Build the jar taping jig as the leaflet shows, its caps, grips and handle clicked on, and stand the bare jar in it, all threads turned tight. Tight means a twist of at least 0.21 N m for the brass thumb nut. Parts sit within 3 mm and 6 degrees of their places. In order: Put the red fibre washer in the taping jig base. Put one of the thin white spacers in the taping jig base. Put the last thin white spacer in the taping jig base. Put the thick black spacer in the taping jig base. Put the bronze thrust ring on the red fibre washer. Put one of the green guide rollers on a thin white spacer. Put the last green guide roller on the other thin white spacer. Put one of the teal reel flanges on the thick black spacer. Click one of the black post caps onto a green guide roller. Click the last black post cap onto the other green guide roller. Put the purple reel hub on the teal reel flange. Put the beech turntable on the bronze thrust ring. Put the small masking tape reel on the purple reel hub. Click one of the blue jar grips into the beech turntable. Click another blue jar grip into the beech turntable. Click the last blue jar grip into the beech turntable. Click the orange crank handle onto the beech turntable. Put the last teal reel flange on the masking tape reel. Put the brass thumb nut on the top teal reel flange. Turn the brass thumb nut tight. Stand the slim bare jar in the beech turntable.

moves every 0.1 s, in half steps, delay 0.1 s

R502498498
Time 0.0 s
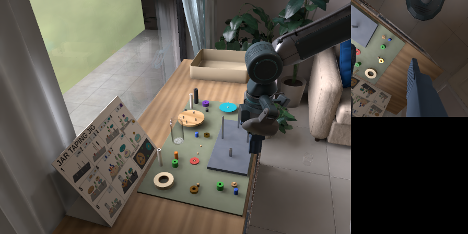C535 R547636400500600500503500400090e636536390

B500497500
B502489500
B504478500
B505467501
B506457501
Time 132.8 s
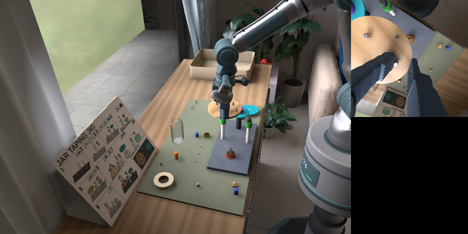C535 R540658470500600501494501400029e625549467

R544494438498464500500
R536520449500470498500
R528544464500478498500
R515564482
R507572495
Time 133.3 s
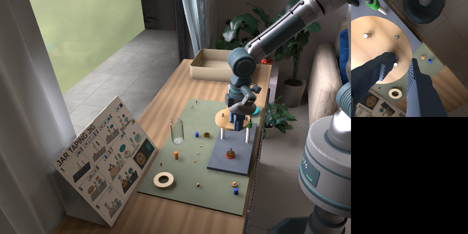C535 R548666458501600500518500402029e627549464

R502576500500500502500
R502574500
R502568500
R504558501500500500500
R502538500
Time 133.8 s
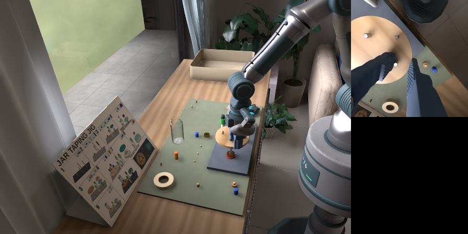C535 R548686458501600500518500402029e615553463

R502518500
R504504501
hold
hold
hold
hold
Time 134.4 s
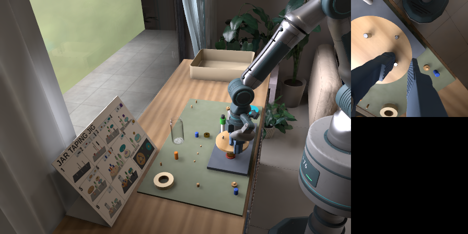C535 R548689458500600500518500402029e613554463

hold
R502498502
hold
R502498502
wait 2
R502498502498494500500
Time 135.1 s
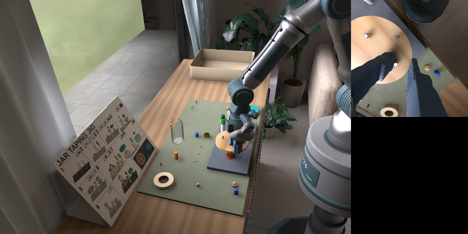C535 R548689459500600500518500402029e613554463

R502500502496490501500
R502506502
R504510501500498500500
R502510500
R502508500
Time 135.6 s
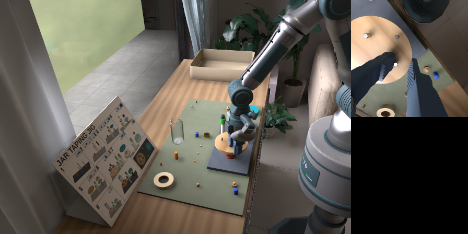C535 R548691459500600498523498403029e612555464

hold
hold
hold
R502510500
R502520500
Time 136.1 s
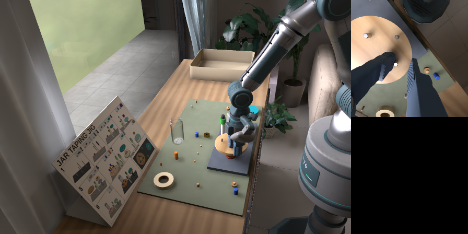C535 R548692459500600498523498403029e611555463

R502520500
R502512500
R502504500
R502500500500500500511
hold
